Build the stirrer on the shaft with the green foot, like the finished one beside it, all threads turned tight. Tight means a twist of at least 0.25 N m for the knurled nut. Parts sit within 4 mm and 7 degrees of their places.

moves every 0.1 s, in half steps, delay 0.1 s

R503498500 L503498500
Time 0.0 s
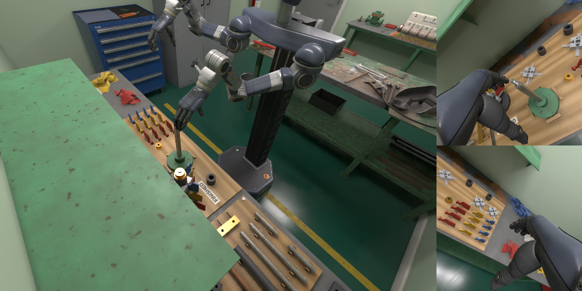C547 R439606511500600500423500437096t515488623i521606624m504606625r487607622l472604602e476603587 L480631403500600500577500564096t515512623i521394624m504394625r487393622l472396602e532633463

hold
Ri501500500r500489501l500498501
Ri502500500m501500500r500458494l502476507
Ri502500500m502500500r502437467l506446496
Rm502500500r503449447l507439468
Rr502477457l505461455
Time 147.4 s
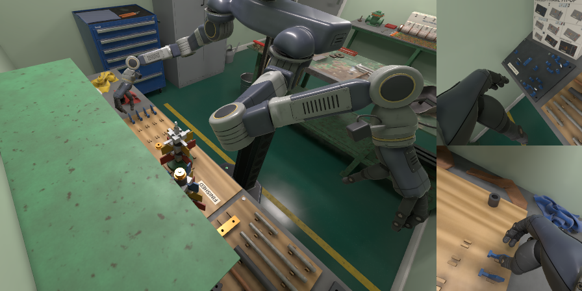C547 R390675468519596480426501433023t515527625i524565626m506565625r490540566l479539559e463616538 L587593300500600500448500585096t515512623i521394624m504394625r487393622l472396602e514581340

R488506516e495500496
R499500506
hold
hold
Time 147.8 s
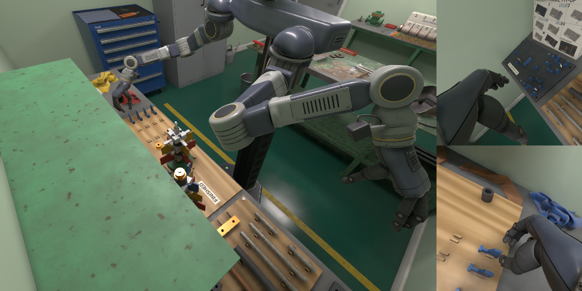C547 R386677472518597481425500433023t515527625i524565626m506565625r490540566l479539559e463616537 L587593300501600500448500585096t515512623i521394624m504394625r487393622l472396602e514581340

hold
hold
R503500499
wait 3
R504514495499500502500t500506500i500494500m500495500
R507528490
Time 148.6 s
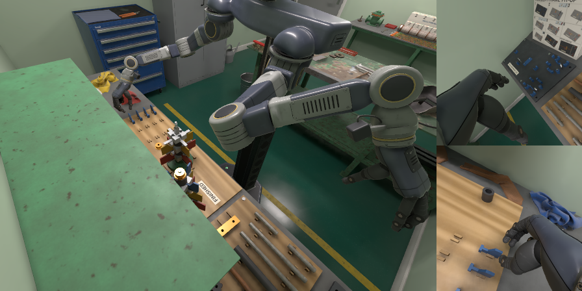C547 R386677472517597481425500433023t515527625i524565626m506565625r490540566l479539559e463616537 L587593300501600500448500585096t515512623i521394624m504394625r487393622l472396602e514581340

R509534491t500506500i500494500m500494500
R508534493t500506500i500493500m500494500
R507528495t500506500i500494500m500494500
R506518496t500506500i500493500m500494500
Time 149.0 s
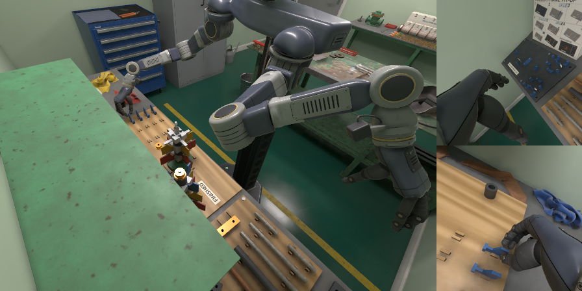C547 R387684470517597481425500433009t515534625i524558626m506559626r490540566l479539559e464620535 L587593300501600500448500585096t515512623i521394624m504394625r487393622l472396602e514581340

Rt500506499i500495499m500494499
R502502501t500505498i499497498m500498498r500500499
Rt501510496i498495497m499497497r500500497l500501498
Rt501516494i498493497m499495497l501500497
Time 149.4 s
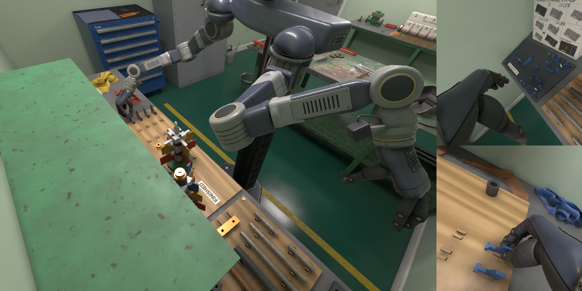C547 R388686470517597481425500433002t515537625i524554626m507554626r490540566l479539559e464621534 L587593300500600500448500585096t515512623i521394624m504394625r487393622l472396602e514581340

Rr500500497l501500497
Rt502514495m500494497r500500497l501500498
Ri498492497r500500497l500500498
R502498501r500500497l500500498
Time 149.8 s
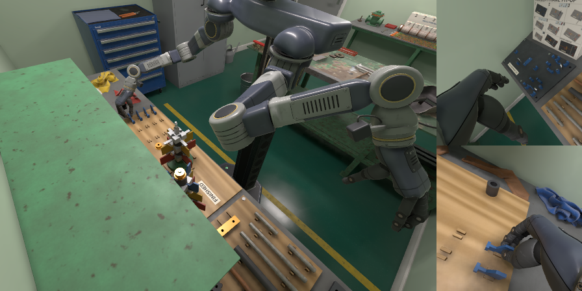C547 R388687470517597481425500433000t515539624i524554626m506555625r490540563l479539556e464621534 L587593300501600500448500585096t515512623i521394624m504394625r487393622l472396602e514581340

R502494501
R504486500500498500500r500500497l500501498
R510472498500490500500e494486508
R518460491500480500500e488480510
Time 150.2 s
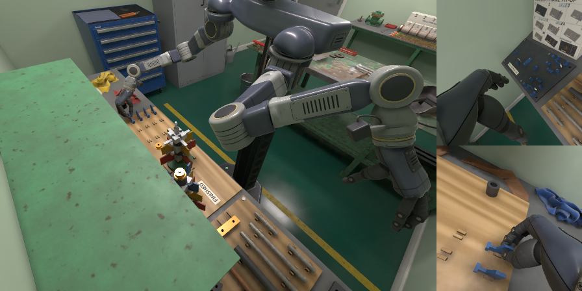C547 R388686470517597481426500433000t515539624i524554626m507554625r490540559l479539554e464621534 L587593300501600500448500585096t515512623i521394624m504394625r487393622l472396602e514581340

R537458478500458500500r500501498l500501498e483480503
R556462467500438500500e476482495
R566466461500428500500e467482486
R569468460500424500500r499502499l500501499e463480480
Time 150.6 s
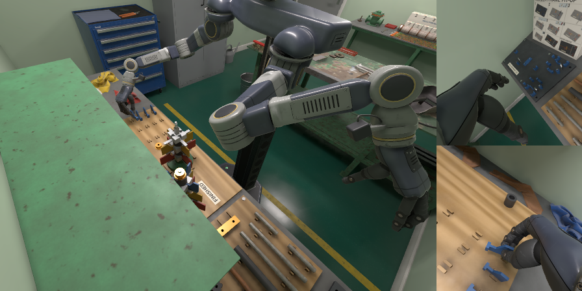C547 R394678467521597485443500418000t515539624i524554626m507554625r490540557l478541552e461617535 L587593300501600500448500585096t515512623i521394624m504394625r487393622l472396602e514581340

R569470460502424501500e458478473
R568472462502424501500e456478467
R570472461501424498500e454478462
R569472460501424498500e456476458
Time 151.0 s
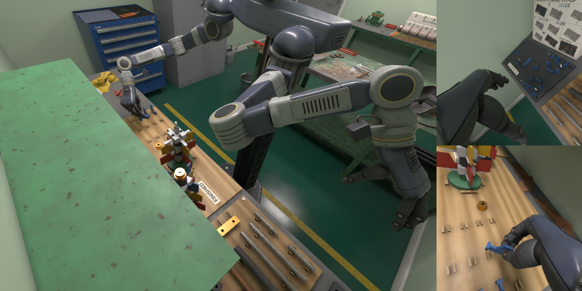C547 R410671458524597502503501400000t515539624i524554626m507554625r490542556l478542551e453612530 L587593300501600500448500585096t515512623i521394624m504394625r487393622l472396602e514581340

R569472460502424501500e457478452
R570472461501424503500e460478449
R569472463501424503500e462478446
R569470463500426500500e463478439
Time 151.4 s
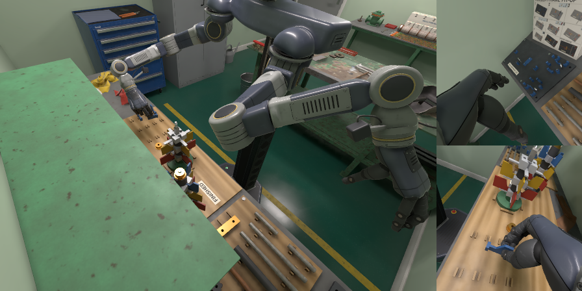C547 R423666451520597514551502414000t515539624i524554626m507554625r490542556l478542551e445607521 L587593300501600500448500585096t515512623i521394624m504394625r487393622l472396602e514581340

R568470462500426500500e465478431
R567468464500424500500e469478427
R566468465500424500500e473476424
R565468467500424500500e477474420
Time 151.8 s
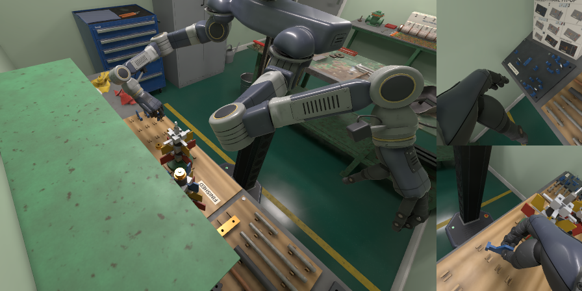C547 R439659442506597523593503462000t515539624i524554626m507554625r490542556l478542551e438603507 L587593300501600500448500585096t515512623i521394624m504394625r487393622l472396602e514581340

R562466468500424500500e475454414
R558464468500426500500e475428410
R555464469501426498500e483416403
R554462471502424496500e496416394
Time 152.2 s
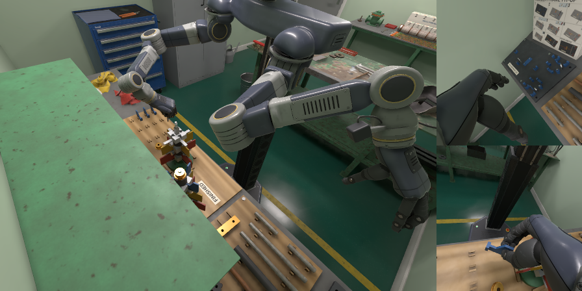C547 R452652434492597522598503519000t515539624i524554626m507554625r490542556l478542551e433592489 L587593300501600500448500585096t515512623i521394624m504394625r487393622l472396602e514581340

R552462472504424497500e510412393
R550462471504426497500e524414396 Le496502503
R547462472503426499500e536424400
R544464475503424499500e545430408
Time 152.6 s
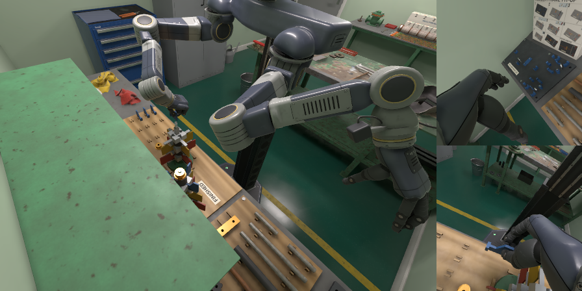C547 R463644427483597517572501570000t515539624i524554626m507554625r490542556l478542551e435573466 L587593300501600500448500585096t515512623i521394624m504394625r487393622l472396602e514581340

R539466475504424500500e555430415
R535470475504426500500e552450430
R532474476503426499500e553454441
R528480476502424501500e553456450
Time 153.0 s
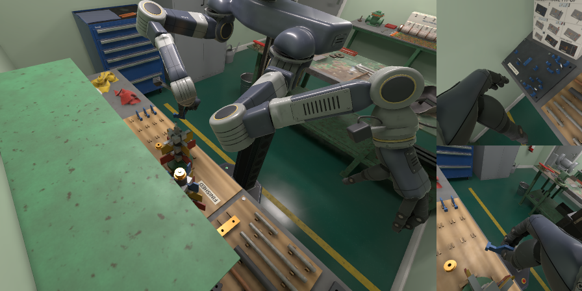C547 R471637421475597508523498597000t515539624i524554626m507554625r490542556l478542551e446559449 L587593300500600500448500585096t515512623i521394624m504394625r487393622l472396602e514581340

R522488473499424502500e546468460
R518494473499424502500e531482473
R512500475498426499500e521488484
R507508477496434498500e512490493
